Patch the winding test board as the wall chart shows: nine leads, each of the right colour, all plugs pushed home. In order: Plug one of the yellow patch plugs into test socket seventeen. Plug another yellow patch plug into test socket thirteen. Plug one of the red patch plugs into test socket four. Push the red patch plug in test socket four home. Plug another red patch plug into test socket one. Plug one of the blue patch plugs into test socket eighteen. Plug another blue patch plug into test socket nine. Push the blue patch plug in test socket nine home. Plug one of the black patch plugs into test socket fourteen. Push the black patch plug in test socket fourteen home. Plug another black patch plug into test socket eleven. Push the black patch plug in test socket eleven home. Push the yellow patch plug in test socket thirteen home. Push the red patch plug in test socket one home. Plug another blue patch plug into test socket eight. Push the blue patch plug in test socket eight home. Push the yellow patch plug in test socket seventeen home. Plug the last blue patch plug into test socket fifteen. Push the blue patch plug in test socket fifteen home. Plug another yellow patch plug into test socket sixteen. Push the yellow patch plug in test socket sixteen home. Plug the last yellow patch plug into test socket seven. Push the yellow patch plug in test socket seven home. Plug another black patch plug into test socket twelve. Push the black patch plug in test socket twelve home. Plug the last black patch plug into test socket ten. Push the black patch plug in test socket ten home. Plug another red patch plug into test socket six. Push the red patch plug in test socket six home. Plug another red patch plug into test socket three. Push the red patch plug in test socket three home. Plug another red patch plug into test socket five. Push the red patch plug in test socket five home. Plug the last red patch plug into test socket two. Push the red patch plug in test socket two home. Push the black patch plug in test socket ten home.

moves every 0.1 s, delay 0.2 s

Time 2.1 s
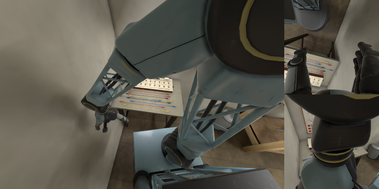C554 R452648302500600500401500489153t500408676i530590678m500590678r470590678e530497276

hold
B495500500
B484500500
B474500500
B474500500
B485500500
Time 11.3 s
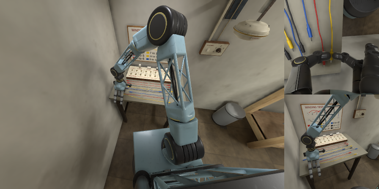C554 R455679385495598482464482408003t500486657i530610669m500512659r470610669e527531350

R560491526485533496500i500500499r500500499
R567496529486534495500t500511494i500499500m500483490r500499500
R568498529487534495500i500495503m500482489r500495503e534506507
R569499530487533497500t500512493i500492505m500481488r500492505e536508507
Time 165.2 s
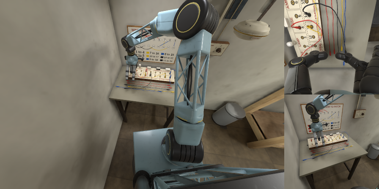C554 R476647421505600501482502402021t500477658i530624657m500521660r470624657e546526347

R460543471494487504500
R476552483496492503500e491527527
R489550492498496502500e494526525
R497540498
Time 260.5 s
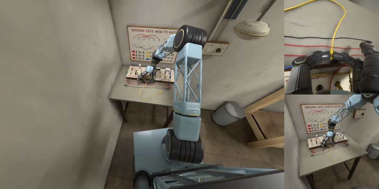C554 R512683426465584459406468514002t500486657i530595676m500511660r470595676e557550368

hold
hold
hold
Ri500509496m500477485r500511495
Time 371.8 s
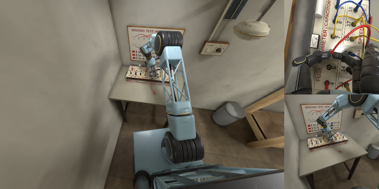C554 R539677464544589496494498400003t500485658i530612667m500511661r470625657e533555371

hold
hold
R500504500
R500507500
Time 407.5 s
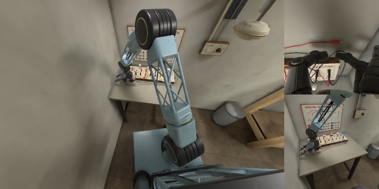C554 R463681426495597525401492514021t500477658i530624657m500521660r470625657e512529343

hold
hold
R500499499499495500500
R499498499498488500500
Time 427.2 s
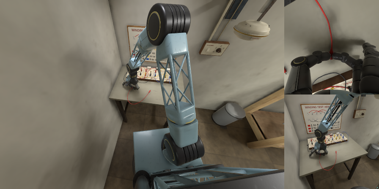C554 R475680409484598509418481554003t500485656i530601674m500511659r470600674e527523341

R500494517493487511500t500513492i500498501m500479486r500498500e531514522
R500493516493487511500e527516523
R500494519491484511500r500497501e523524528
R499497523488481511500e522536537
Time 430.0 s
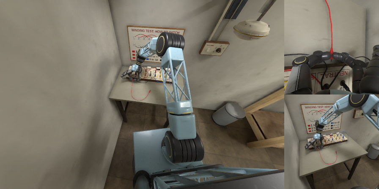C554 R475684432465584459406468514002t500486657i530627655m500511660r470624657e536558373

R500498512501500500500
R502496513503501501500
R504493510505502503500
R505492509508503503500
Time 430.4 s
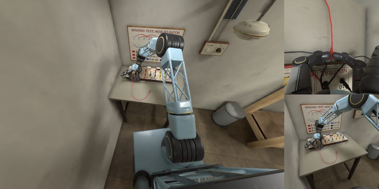C554 R476683435464585461407467514002t500486658i530627655m500511660r470625656e537559373

R505493510510504502500
R503494508512505501500
R502496505514505500500
R502497504515505499500
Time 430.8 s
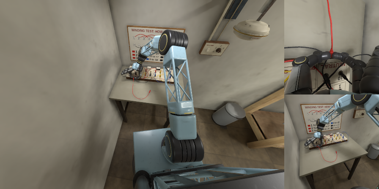C554 R477680439460588474408462514002t500486659i530627655m500511661r470625656e540552369

R502497503515506498500
R502497502513506498500
R501497502511504499500
R501498501507502499500
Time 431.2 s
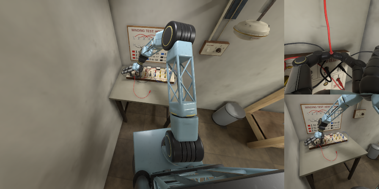C554 R478679441461592496409462514002t500485659i530627655m500511661r470625656e541541362

hold
hold
R500500501
hold
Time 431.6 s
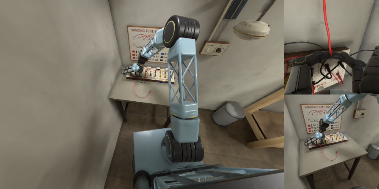C554 R478679441462592502409462513002t500485659i530627655m500511661r470625656e541539359

hold
hold
R501492495501501500500
R503484489501499499500
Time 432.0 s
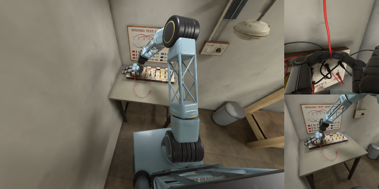C554 R478679441462592502409462513003t500485659i530627655m500511661r470625656e541539359

R506476486501490499500
R509474488500480500500
R513475491497471501500e516502503
R513477494495464502500e514513513
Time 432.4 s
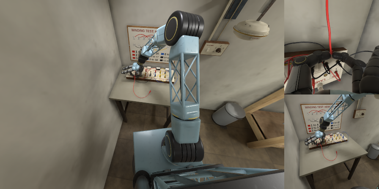C554 R480670436462593499407462500003t500485659i530627655m500511661r470625656e544533354

R512479497493461502500
R514481498493461501500
R517483501494460499500
R521486505495458497500
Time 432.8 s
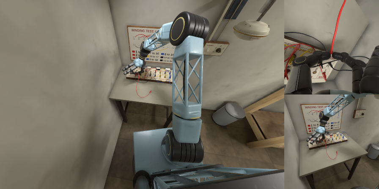C554 R486661433468591472421458454003t500485659i530627655m500511661r470621659e548540360

R525490510497456497500
R529493513498455497500
R531494514499454496500
R531495514500454496500
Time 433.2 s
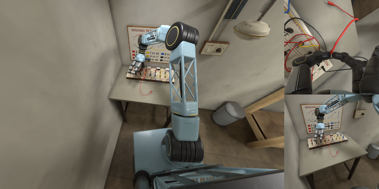C554 R498656438495590457460459418003t500485659i530627655m500511661r470614665e545551369

R532494514501455497500
R534494516503458497500
R532498522509465495500
R528504528515471494500
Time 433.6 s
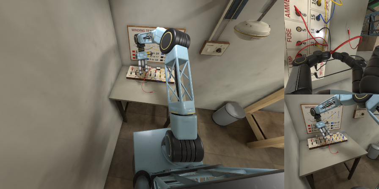C554 R510656445522591464506462408003t500485659i530627655m500511661r470603672e541554370

R522514529520476496500
R516523526521481499500
R511524517516485502500
R507520509510488503500
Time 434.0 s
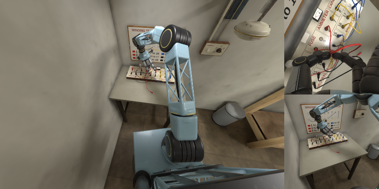C554 R519662460537593501534487407003t500485659i530627655m500511661r470609669e540548366

R505511502505491503500
hold
hold
hold
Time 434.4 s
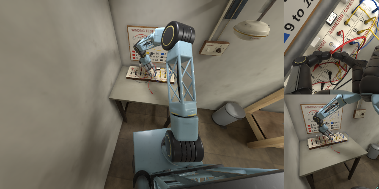C554 R519668463534593513541497409003t500485659i530627655m500511661r470616664e542545364

hold
R505500499
hold
hold
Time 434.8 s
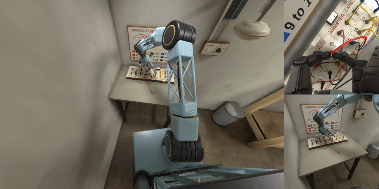C554 R519668463534593513541498409003t500485659i530627655m500511661r470616664e542545364

hold
hold
hold
hold
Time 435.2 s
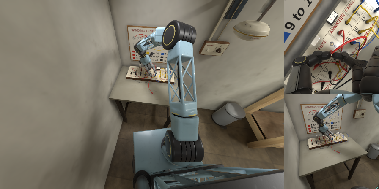C554 R519668463534593513541498409003t500485659i530627655m500511661r470616664e542545364

hold
hold
hold
hold
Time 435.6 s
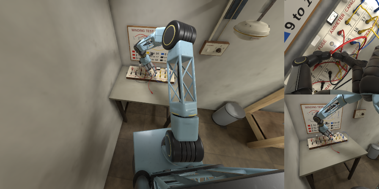C554 R519668463534593513541498409003t500485659i530627655m500511661r470616664e542545364

hold
hold
hold
hold
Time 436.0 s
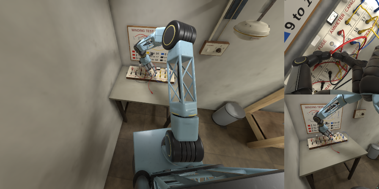C554 R519668463534593513541498409003t500485659i530627655m500511661r470616664e542545364

hold
hold
hold
hold
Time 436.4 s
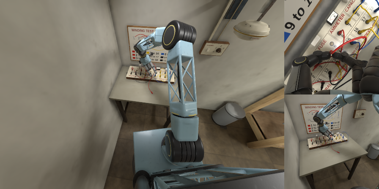C554 R519668463534593513541498409003t500485659i530627655m500511661r470616664e542545364

hold
hold
hold
hold
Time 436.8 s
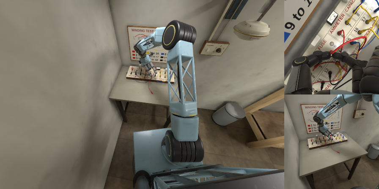C554 R519668463534593513541498409003t500485659i530627655m500511661r470616664e542545364

hold
R513503502501496498500
R520507504502496498500
R521514504502496498500
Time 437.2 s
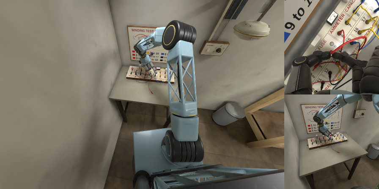C554 R520668463535593514541498409003t500485659i530627655m500511661r470616664e542545364

R519518502501495498500
R515518500
R512515499500493499500
R511512499
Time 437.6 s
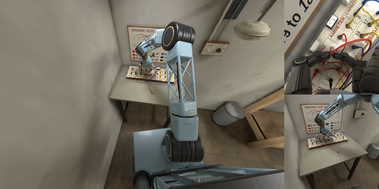C554 R524674465537592515539500408003t500485659i530627655m500511661r470615664e542548366

R511510498
R511507498
R510506498
hold
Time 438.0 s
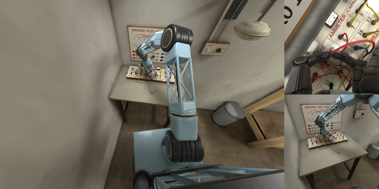C554 R524676465537592515538500408003t500485659i530627655m500511661r470616664e541549367

hold
hold
hold
hold
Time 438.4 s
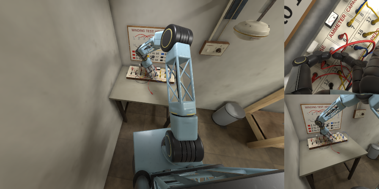C554 R524676465537592515538500408003t500485659i530627655m500511661r470616664e541549367

hold
hold
hold
hold
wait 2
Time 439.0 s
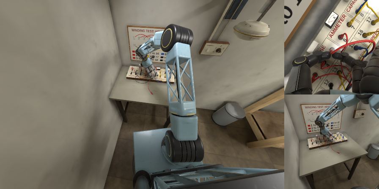C554 R524676465537592515539500408003t500485659i530627655m500511661r470616664e541549367

hold
hold
hold
hold
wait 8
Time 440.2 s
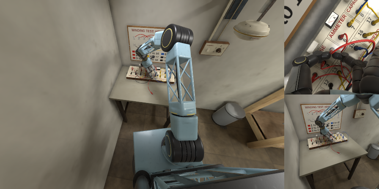C554 R524676465537592516539500408003t500485659i530627655m500511661r470617663e542549367

hold
hold
hold
hold
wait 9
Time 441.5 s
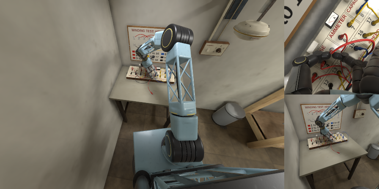C554 R524676465537592516539500408003t500485659i530627655m500511661r470617663e542549367

hold
hold
hold
hold
hold
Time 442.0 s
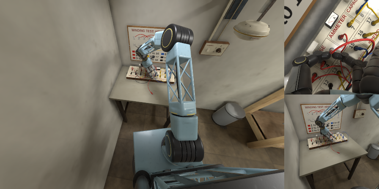C554 R524677465537592516539500408002t500485659i530627655m500511661r470617663e542549367

hold
hold
hold
hold
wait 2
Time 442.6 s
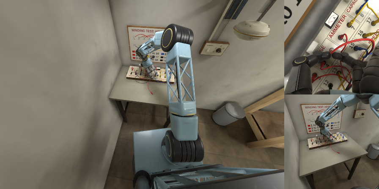C554 R524677465537592516539500408002t500485659i530627655m500511661r470617663e542549367

hold
hold
hold
hold
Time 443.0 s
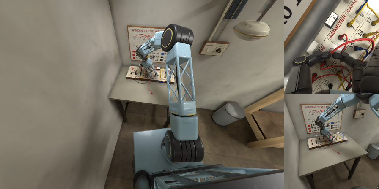C554 R524677465537592516539500408002t500485659i530627655m500511660r470617663e542549367

hold
hold
hold
hold
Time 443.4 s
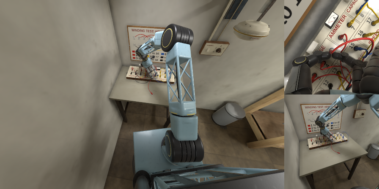C554 R524677465537592516540500408002t500485659i530627655m500511660r470617663e542549367

hold
hold
hold
hold
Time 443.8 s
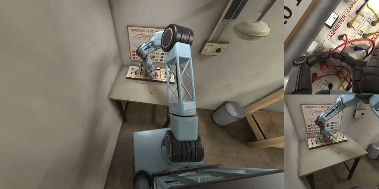C554 R524677465537592516540500408002t500485659i530627655m500511660r470618663e542549367

hold
hold
hold
hold
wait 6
